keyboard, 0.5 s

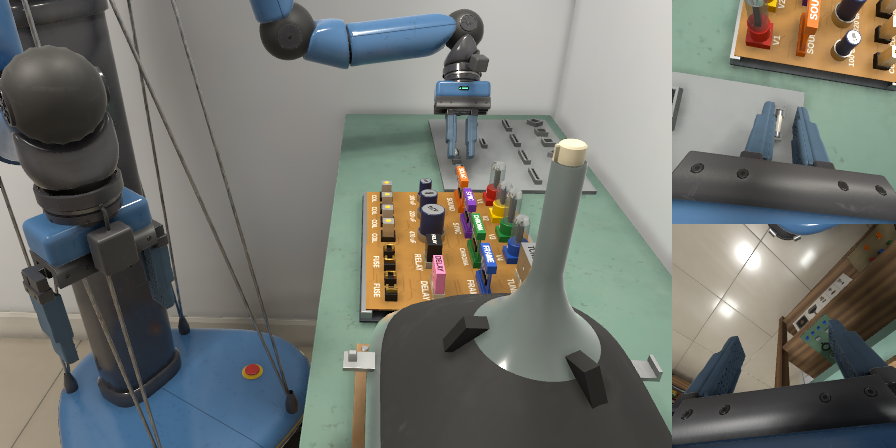R -221 360 438, 0 100 0, 66 0 75, 94. L 217 412 956, -5 82 -58, -100 0 8, 23. Base. Camera 1221, -1 51 86, 100 2 0

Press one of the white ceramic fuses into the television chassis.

L> d2 f6 w1 q1
